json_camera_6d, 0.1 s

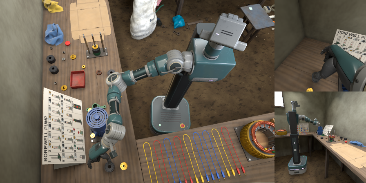R -184 362 925, 7 82 57, -98 15 -9, 54, tips 15 0 124, 15 93 125, 6 44 74, -10 40 66, -21 40 59. Base. Camera 2036, 3 -43 -90
{"arm": {"position": [-0.184, 0.362, 0.925], "rotation": [0.165, 0.557, -0.814, -0.983, 0.155, -0.094], "gripper": 0.054, "thumb": [0.015, 0.000, 0.124], "index": [0.015, 0.093, 0.125], "middle": [0.006, 0.044, 0.074], "ring": [-0.010, 0.040, 0.066], "little": [-0.021, 0.040, 0.059]}, "base": [0.000, 0.000, 0.000]}

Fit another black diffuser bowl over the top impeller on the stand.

{"arm": {"position": [-0.173, 0.372, 0.967], "rotation": [0.041, 0.572, -0.819, -0.999, 0.019, -0.036], "gripper": 0.054, "thumb": [0.015, 0.000, 0.124], "index": [0.015, 0.094, 0.126], "middle": [0.006, 0.044, 0.074], "ring": [-0.010, 0.041, 0.066], "little": [-0.021, 0.040, 0.060]}, "base": [0.000, 0.000, 0.000]}
